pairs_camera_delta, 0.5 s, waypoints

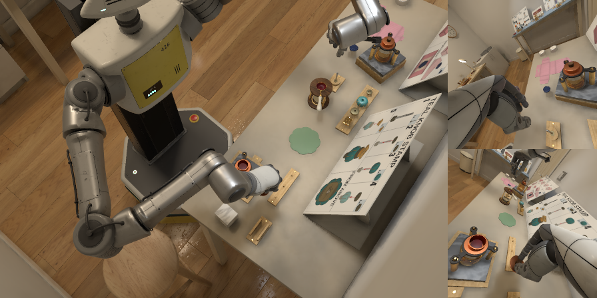R 114 112 1257, 9 45 89, 85 -50 17, 1, tips 16 38 134, 17 62 135, 7 48 68, -11 47 60. L 370 -323 1399, 8 44 89, -3 90 -44, 18, tips 16 -33 135, 25 -68 135, 7 -68 135, -11 -43 72. Base. Camera 1301, -8 -44 -89

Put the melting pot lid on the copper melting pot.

R: position x=-58 y=-77 z=+31 rotation rx=-0.3 ry=-5.3 rz=-9.3 grip=-1 thumb thumb_x=+0 thumb_y=+8 thumb_z=-2 index index_x=+1 index_y=-6 index_z=-2 middle middle_x=+0 middle_y=+0 middle_z=+0 ring ring_x=+0 ring_y=+0 ring_z=+0 | L: position x=+0 y=+0 z=+1 rotation rx=+0.2 ry=+0.4 rz=+0.0 grip=-1 thumb thumb_x=+0 thumb_y=+1 thumb_z=+0 middle middle_x=+0 middle_y=+0 middle_z=+0 ring ring_x=+0 ring_y=+0 ring_z=+0 | base forward=+0 left=+0 turn_left=+0.0
